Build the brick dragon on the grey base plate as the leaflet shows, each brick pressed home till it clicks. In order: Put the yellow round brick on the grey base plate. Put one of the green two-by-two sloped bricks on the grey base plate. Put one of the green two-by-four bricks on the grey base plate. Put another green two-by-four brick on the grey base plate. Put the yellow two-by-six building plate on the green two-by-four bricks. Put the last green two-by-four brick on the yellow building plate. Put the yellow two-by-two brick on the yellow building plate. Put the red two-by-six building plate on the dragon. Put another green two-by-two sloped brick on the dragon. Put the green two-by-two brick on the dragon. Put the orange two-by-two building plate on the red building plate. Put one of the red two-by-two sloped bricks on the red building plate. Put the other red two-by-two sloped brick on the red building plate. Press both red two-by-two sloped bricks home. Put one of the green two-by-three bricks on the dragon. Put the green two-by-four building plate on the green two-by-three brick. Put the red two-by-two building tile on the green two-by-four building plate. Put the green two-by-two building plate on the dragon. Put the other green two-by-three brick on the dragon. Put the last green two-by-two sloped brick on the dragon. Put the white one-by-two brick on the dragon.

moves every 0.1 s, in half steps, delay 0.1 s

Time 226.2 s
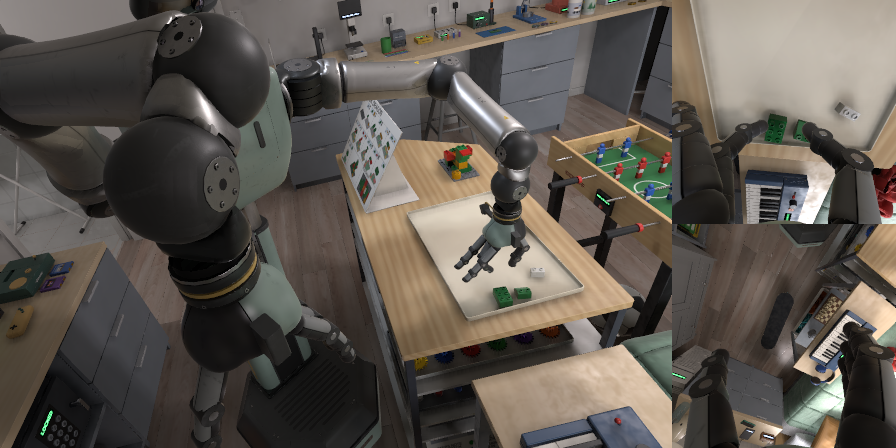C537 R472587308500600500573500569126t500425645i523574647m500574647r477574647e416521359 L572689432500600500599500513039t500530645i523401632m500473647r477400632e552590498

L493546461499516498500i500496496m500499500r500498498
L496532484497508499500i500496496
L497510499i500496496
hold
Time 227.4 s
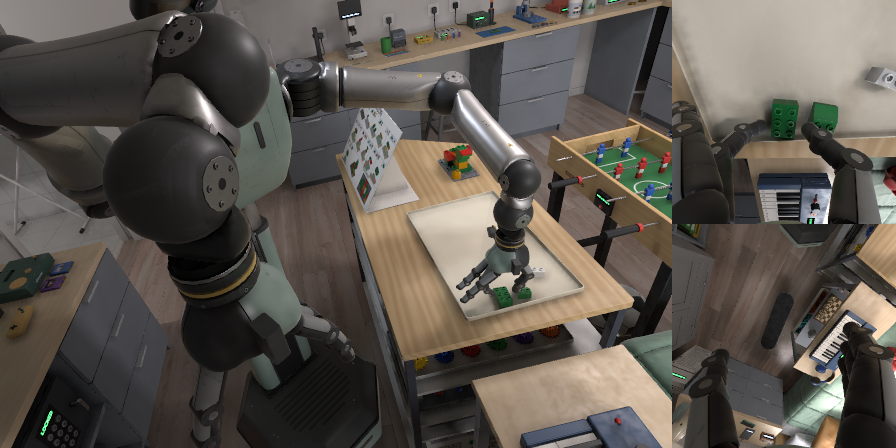C537 R472587308500600500573500569126t500425645i523574647m500574647r477574647e416521359 L571698427500600500600500505040t500530645i523402633m500472647r477398629e551595491

L494506501i500496496
L491500500
L488498499
L489500501
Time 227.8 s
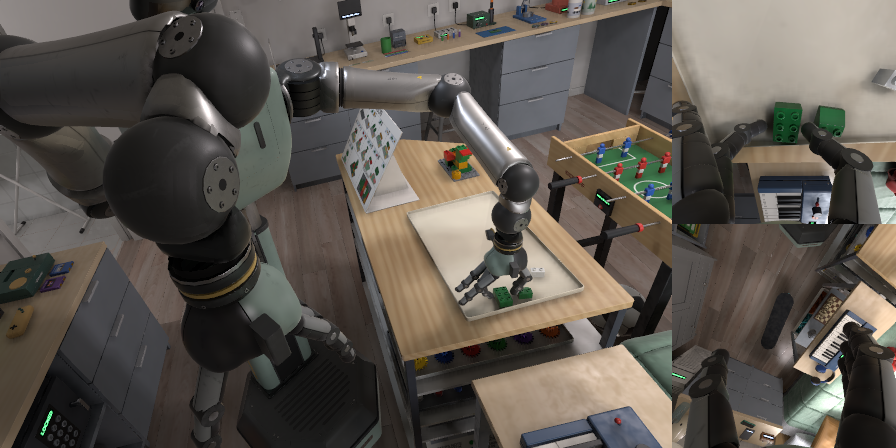C537 R472587308500600500573500569126t500425645i523574647m500574647r477574647e416521359 L570699427500600500600500505040t500530645i523402633m500472647r477397629e551596491

L494506501i500496496
L497508499
hold
L496500502
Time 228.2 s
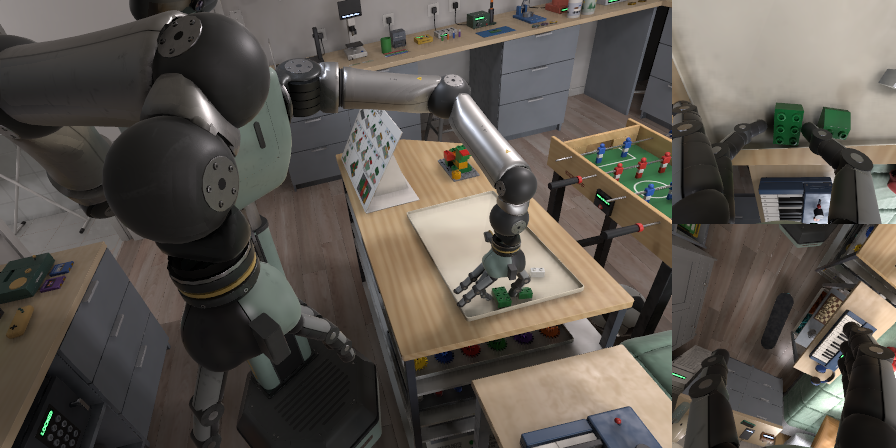C537 R472587308500600500573500569126t500425645i523574647m500574647r477574647e416521359 L569701427500600500600500505040t500530645i523402633m500472647r477397629e551597491

Li500496496
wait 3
Li500496496
hold
hold
Lt500497500i500495495m500504500
Lt500493500m500505500
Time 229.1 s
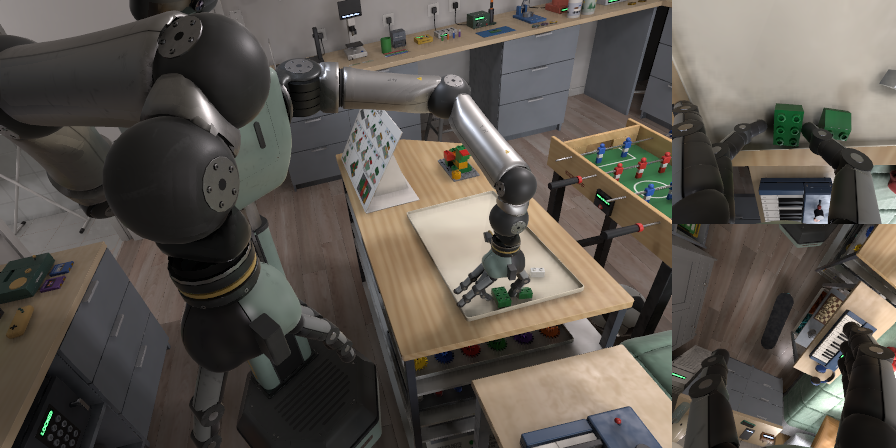C537 R472587308500600500573500569126t500425645i523574647m500574647r477574647e416521359 L569701427500600500600500505040t500530645i523403634m500472647r477397629e551597491

Lt500490500m500505500
Lt500495500m500505500
Lt500495500m500505500
Lt500496499i500496496m500509498r500501501
Lt500487495i500498498m500522491r500505504
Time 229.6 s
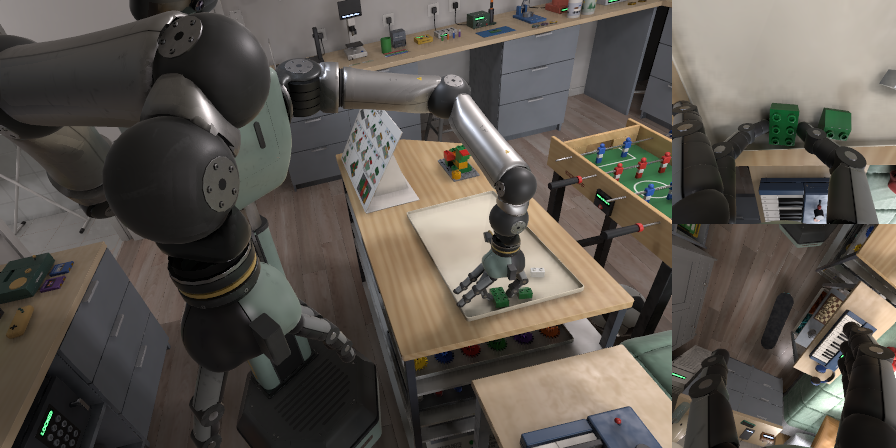C537 R472587308500600500573500569126t500425645i523574647m500574647r477574647e416521359 L569701427500600500600500505029t500523645i523402633m500477647r477397629e551597491

Lt500479491i500502501m500533484r500506505
Li500504503r500506505
Lt500479491i500504503r500506505
Li500503502r500506505
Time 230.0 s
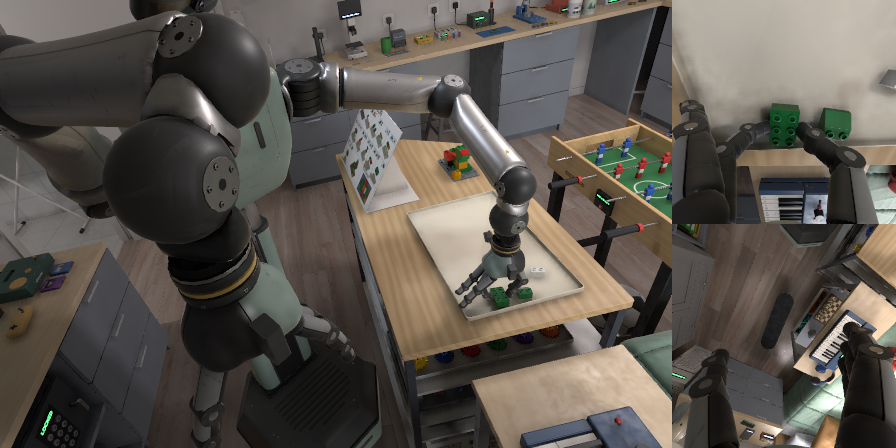C537 R472587308500600500573500569126t500425645i523574647m500574647r477574647e416521359 L569701427500600500600500505025t500522644i523408638m500479646r477403634e551597491

L496494502m500532485r500507505
L496482502r500507504
L499462503i500499499m500533485r500507504
L500452522r500507504
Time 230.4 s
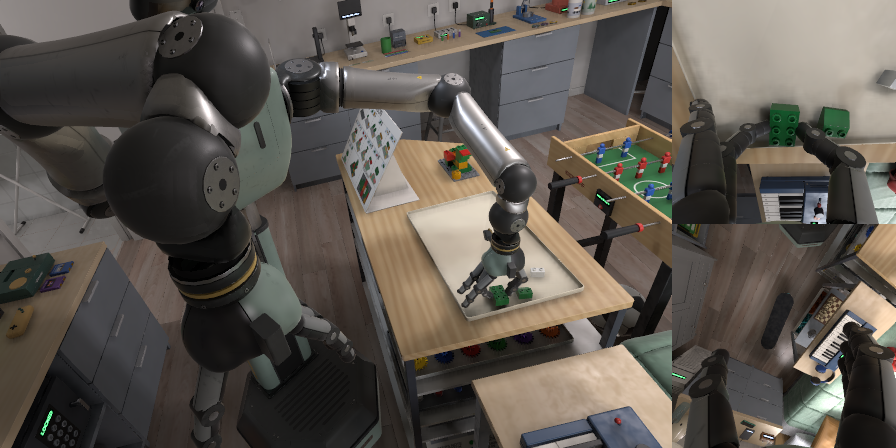C537 R472587308500600500573500569126t500425645i523574647m500574647r477574647e416521359 L569699427500600500600500505025t500522644i523413641m500479646r477411639e551596492

L503452557r500507504
L505460588500498500500r500507504
L508470609
L510478617500498500500m500532485r500504502
